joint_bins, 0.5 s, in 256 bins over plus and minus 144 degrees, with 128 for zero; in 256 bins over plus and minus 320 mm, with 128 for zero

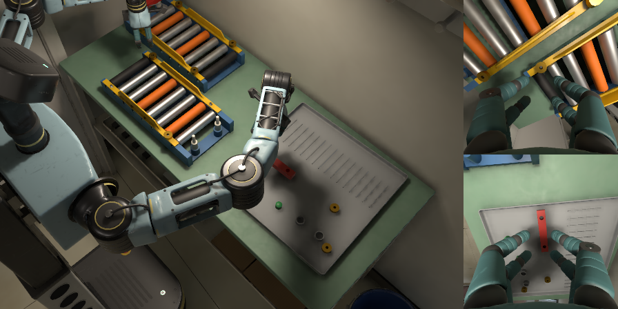R joints 92 29 -97 64 94 -85 37, 593 -192 150, 0 1 -100, 100 -3 0, 31, tips 19 -24 131, 19 23 131, -19 23 131, -19 -23 131. L joints 100 50 -107 72 -81 82 -102, 562 354 155, 0 0 -100, -53 -85 0, 34, tips 19 25 131, 19 -25 131, -19 -24 131, -19 24 131. Torso joints 721. Base. Camera -17 -666 1264, 37 38 -85, 72 -69 0

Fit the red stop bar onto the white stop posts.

121 125 127 122 126 135 124 70 128 128 128 128 128 128 128 128 128 128 128 128 128 128 128 128 128 128 128 77 128 128 128 128 128 128 128 128 128 128 128 128 129 128 128 128
